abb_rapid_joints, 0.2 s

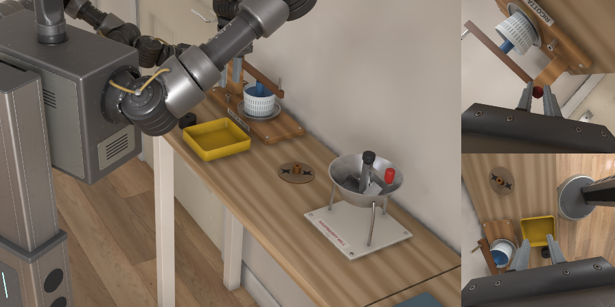R joints 128 27 -112 116 -71 29 -74, 461 -190 238, 0 0 -100, -95 32 0, 34. L joints 91 25 -122 101 10 -37 -48, 672 19 132, 75 -57 -33, 36 78 -52, 20. Torso joints 753. Base. Camera -936 -1132 1114, 70 46 -55, 57 -82 3
T_ROB_R: MoveAbsJ [128.1,26.8,-112.3,116.4,-71.3,28.6,-73.8], vmax, fine, tool0;
T_ROB_R: g_MoveTo 34.0;
T_ROB_L: MoveAbsJ [91.4,24.6,-121.9,101.0,10.5,-37.1,-47.8], vmax, fine, tool0;
T_ROB_L: g_MoveTo 20.2;
Set_torso [752.6];
Set_base [0.0,0.0,0.0];

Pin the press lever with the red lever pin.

T_ROB_L: MoveAbsJ [90.5,23.8,-120.4,98.0,9.2,-35.2,-47.9], vmax, fine, tool0;
T_ROB_L: g_MoveTo 0.0;
